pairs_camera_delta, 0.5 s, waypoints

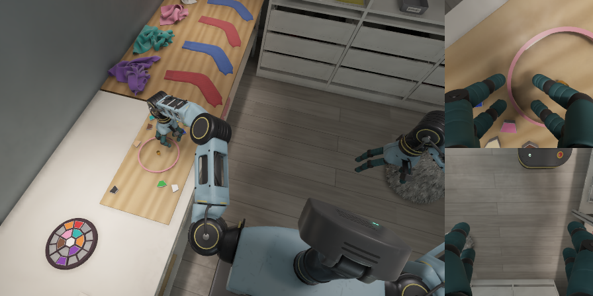R 491 67 784, -2 51 86, -96 -25 12, 112, tips 19 -66 131, 19 66 131, -19 66 131, -19 -66 131. L -222 -37 1101, 4 58 81, -77 54 -35, 31, tips 19 23 131, 19 -23 131, -19 -23 132, -19 23 131. Base. Camera 1791, 2 -50 -86

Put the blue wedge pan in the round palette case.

R: position x=+0 y=+0 z=+0 | L: position x=+44 y=-44 z=+56 rotation rx=+0.5 ry=+3.2 rz=+4.7 grip=+1 thumb thumb_x=+0 thumb_y=+0 thumb_z=-1 index index_x=+0 index_y=-1 index_z=-1 middle middle_x=+0 middle_y=+0 middle_z=+0 ring ring_x=+0 ring_y=+0 ring_z=+0 | base forward=+0 left=+0 turn_left=+0.0
